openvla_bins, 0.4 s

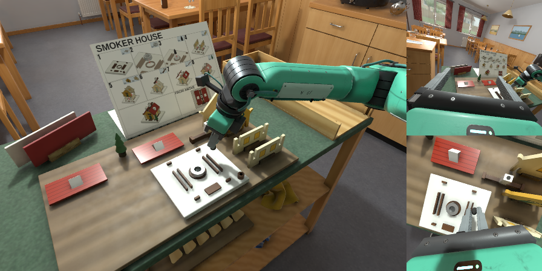R 28 15 658, -26 63 73, 48 -57 66, 13. L -257 96 211, -23 -57 79, 97 -22 13, 110. Base. Camera 525, -1 -77 -64

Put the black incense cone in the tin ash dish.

98 157 104 128 99 102 24 128 128 128 128 128 128 255 128 128 128
